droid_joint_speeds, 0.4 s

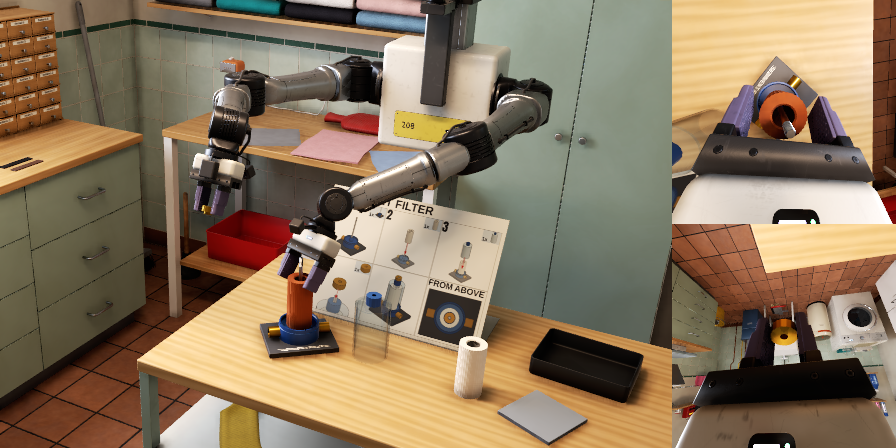R joints 91 31 -89 59 -103 71 -150, 752 -279 291, 42 -2 -91, 1 100 -2, 29. L joints 87 -5 -115 50 -102 42 46, 709 -92 153, 53 -21 -82, -38 -93 0, 68. Torso joints 532. Base. Camera 2103 528 911, -86 -34 -38, -38 92 5

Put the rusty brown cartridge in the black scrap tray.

[0.00, 0.00, 0.00, 0.00, 0.00, 0.00, 0.00, 0.82, 0.00, 0.00, 0.00, 0.00, 0.00, 0.00, 0.00, 0.60, 0.000, 0.000, 0.000, 0.000]
